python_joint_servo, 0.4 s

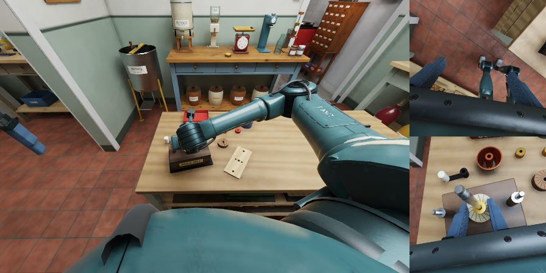R joints 82 34 -100 121 -141 87 102, 467 -112 118, 61 -9 -79, -16 -99 -1, 34. L joints 121 60 -104 106 -72 98 -135, 421 292 300, 0 0 -100, 0 -100 0, 110. Torso joints 403. Base. Head -23 46. Camera 104 -31 532, 64 -27 -72, -39 -92 0
right.servo_j([1.425, 0.598, -1.752, 2.112, -2.467, 1.519, 1.778])
right.gripper.move(0.034)
left.servo_j([2.107, 1.054, -1.821, 1.855, -1.260, 1.710, -2.351])
left.gripper.move(0.110)
torso.move(0.403)
base.move(0.000, 0.000, 0.000)
head.move(-0.398, 0.799)

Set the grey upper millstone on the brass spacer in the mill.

right.servo_j([1.572, 0.620, -1.615, 2.193, -2.246, 1.640, 1.732])
right.gripper.move(0.068)
left.servo_j([2.101, 1.057, -1.824, 1.861, -1.265, 1.702, -2.349])
torso.move(0.407)
head.move(-0.397, 0.798)
